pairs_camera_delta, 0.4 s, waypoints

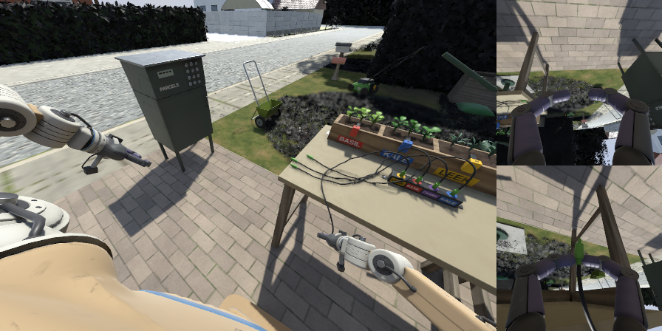R 339 297 690, 12 22 97, -97 -19 16, 8, tips 0 -13 130, 0 12 130. L -359 -18 572, 25 26 93, -84 -42 34, 25, tips 0 21 130, 0 -20 130. Base. Head 29 42. Camera 1360, 0 -74 -67

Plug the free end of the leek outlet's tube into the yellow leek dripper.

R: position x=+8 y=-41 z=-64 rotation rx=+0.0 ry=+1.3 rz=+1.2 grip=-8 thumb thumb_x=+0 thumb_y=+23 thumb_z=-18 index index_x=+0 index_y=-34 index_z=-31 | L: position x=+0 y=+0 z=+0 rotation rx=+0.1 ry=+0.0 rz=+0.0 grip=-1 thumb thumb_x=+0 thumb_y=+0 thumb_z=+0 index index_x=+0 index_y=-1 index_z=+1
